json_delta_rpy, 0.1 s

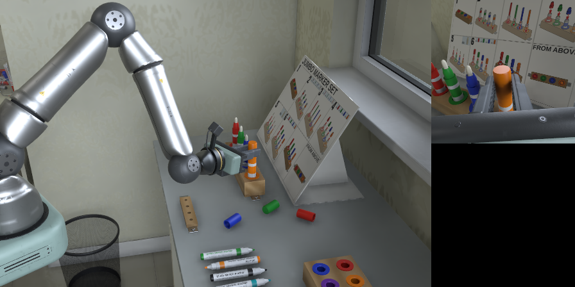R 617 -173 124, 99 3 -17, 3 -100 0, 22. Base. Camera -209 -1051 763, 56 69 -46, 77 -64 -2

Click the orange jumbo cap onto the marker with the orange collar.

{"arm": {"grip": 0.00}}
